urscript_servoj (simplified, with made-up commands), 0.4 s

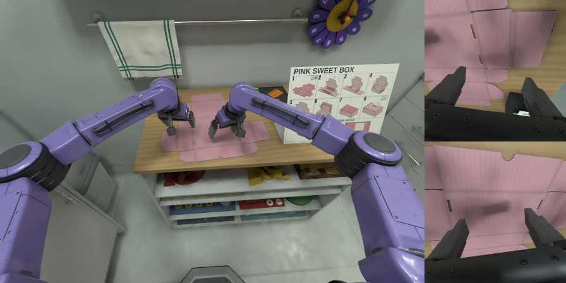R joints 84 27 93 76 -71 -85 52, 627 -73 914, 20 23 -95, -38 92 14, 94. L joints 86 27 94 77 -83 -86 67, 659 95 939, 38 -9 -92, 17 98 -3, 94. Torso joints 729. Base. Camera 128 -4 1441, 65 -4 -76, -5 -100 0
right: servoj([1.4679, 0.4733, 1.6310, 1.3196, -1.2321, -1.4807, 0.9010])
right: rq_move(0)
left: servoj([1.4972, 0.4671, 1.6418, 1.3380, -1.4453, -1.5095, 1.1767])
left: rq_move(0)
set_torso([0.729])
set_base([0.000, 0.000, 0.0000])

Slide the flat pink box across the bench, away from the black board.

right: servoj([1.5046, 0.4525, 1.6322, 1.3132, -1.3726, -1.5835, 1.2081])
left: servoj([1.4980, 0.4671, 1.6421, 1.3381, -1.4442, -1.5106, 1.1770])
set_base([0.000, 0.000, 0.0002])
